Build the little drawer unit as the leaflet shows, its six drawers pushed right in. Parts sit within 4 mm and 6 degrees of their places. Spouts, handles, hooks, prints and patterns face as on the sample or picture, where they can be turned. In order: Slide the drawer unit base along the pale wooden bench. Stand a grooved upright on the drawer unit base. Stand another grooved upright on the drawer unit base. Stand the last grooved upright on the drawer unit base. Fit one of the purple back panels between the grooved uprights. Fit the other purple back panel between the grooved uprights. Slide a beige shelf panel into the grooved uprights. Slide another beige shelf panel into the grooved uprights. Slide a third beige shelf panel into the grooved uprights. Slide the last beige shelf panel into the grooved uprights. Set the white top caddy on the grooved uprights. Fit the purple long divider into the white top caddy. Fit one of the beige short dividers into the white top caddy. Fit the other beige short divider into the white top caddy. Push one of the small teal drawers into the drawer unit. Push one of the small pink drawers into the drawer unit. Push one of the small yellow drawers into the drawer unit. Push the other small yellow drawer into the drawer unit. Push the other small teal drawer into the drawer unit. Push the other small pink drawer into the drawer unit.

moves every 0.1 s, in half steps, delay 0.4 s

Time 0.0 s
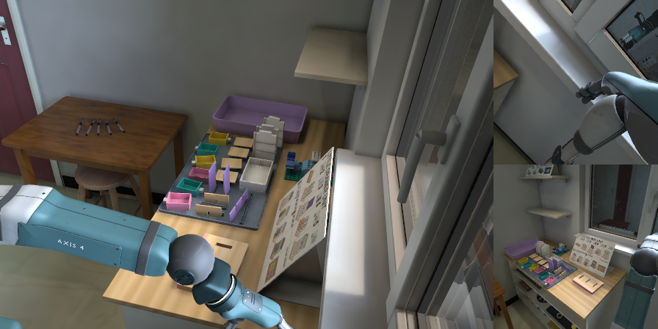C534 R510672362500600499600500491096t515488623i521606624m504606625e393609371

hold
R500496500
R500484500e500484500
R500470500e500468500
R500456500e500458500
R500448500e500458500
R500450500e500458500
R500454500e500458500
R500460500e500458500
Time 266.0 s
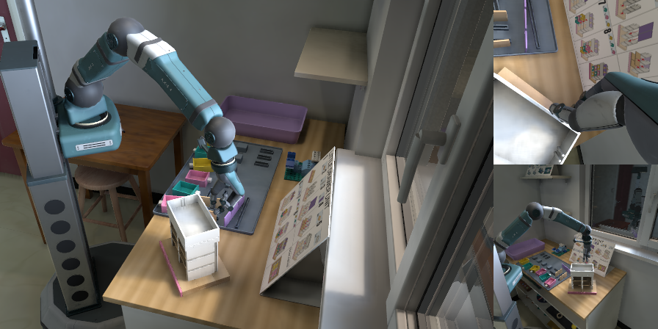C534 R486686466456584468581553526000t547545619i520547622m506540564e424587518

R527570606503468507500
R525572607503468507500
R523566599502470506500
R521558587502472506500
R515540563502480504500
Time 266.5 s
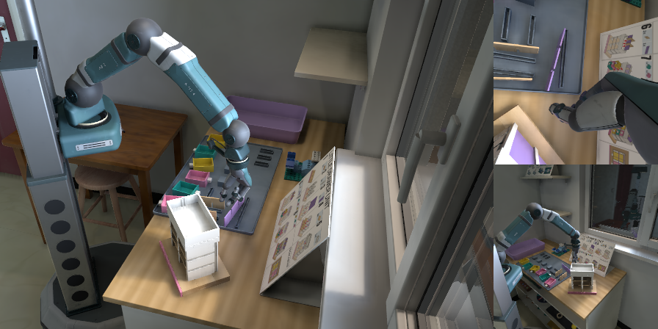C534 R494704494461582458566557550000t547545619i520547622m506540564e433589528

R509526537501488502500
R502512516
R500504506
hold
hold
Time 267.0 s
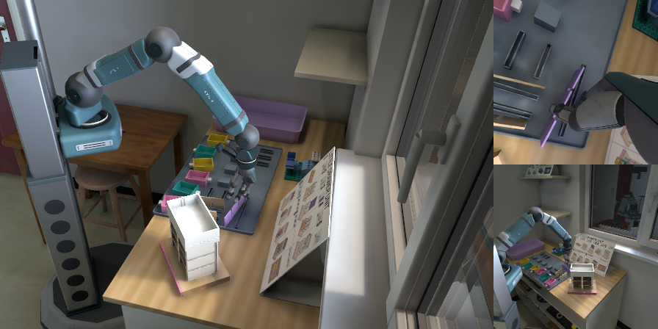C534 R499718516468581450549559564000t547545619i520547622m506540564e443598538

Rt499503499
Rt503504498
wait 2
Rt502500499
Rt502500499
Rt502500499
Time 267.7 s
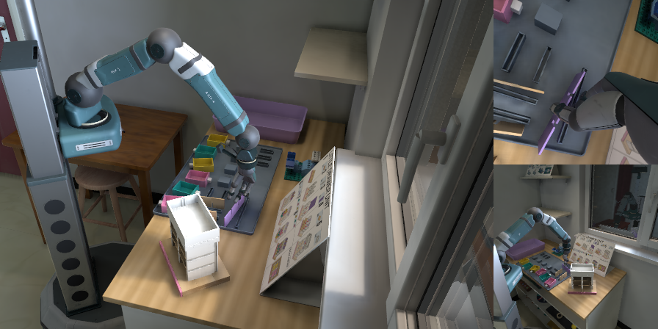C534 R499719517468581450548559565000t547547618i520547622m506540564e443598539

Rt502500499
Rt502500499
Rt502500499
Rt502500499
hold
Rt500501500
R504506498t500501500
R506516498500498500500t500500499
R504526498t500499500
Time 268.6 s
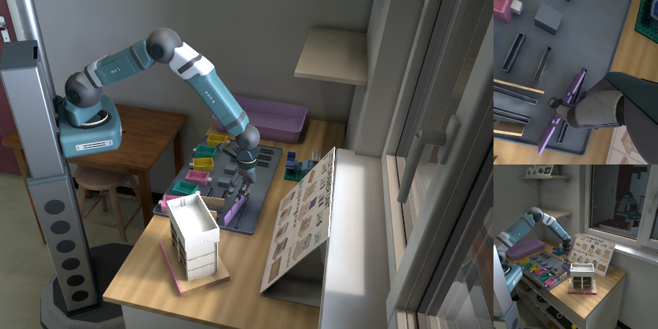C534 R499719517468581450548559565000t554549615i520547622m506540564e443598539

R502532499
R500528500t500500499
R500522500t500500499
hold
Rt500501500
R500500500
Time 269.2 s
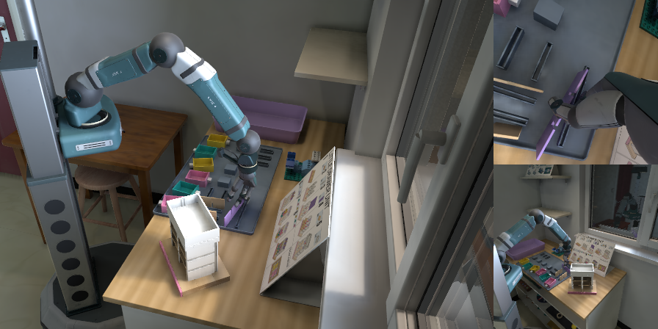C534 R500724517468581450548559565000t554549615i520547622m506540564e446602538

hold
Rt493503501
Rt494502501
Rt494501501
Rt494501501
Rt494501501
